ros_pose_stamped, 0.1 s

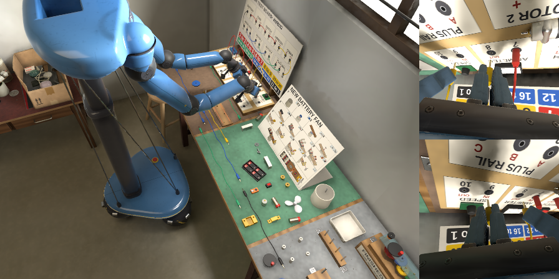R 699 -41 78, 56 31 -77, -48 88 0, 10. L 698 46 78, 56 -30 -77, 47 88 0, 10. Base. Camera -22 -1147 1339, 23 56 -80, 93 -37 0
right_pose: {position: {x: 0.6985, y: -0.0410, z: 0.0778}, orientation: {x: -0.231, y: 0.912, z: 0.084, w: 0.329}}
right_gripper: {position: 0.0103}
left_pose: {position: {x: 0.6977, y: 0.0460, z: 0.0778}, orientation: {x: 0.227, y: 0.913, z: -0.082, w: 0.329}}
left_gripper: {position: 0.0103}
base: {forward: 0.0000, left: 0.0000, turn_left: 0.000}

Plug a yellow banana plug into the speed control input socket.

right_pose: {position: {x: 0.7015, y: -0.0382, z: 0.0692}, orientation: {x: -0.231, y: 0.911, z: 0.084, w: 0.330}}
right_gripper: {position: 0.0003}
left_pose: {position: {x: 0.7007, y: 0.0437, z: 0.0693}, orientation: {x: 0.226, y: 0.913, z: -0.082, w: 0.330}}
left_gripper: {position: 0.0003}
base: {forward: -0.0002, left: 0.0000, turn_left: 0.000}
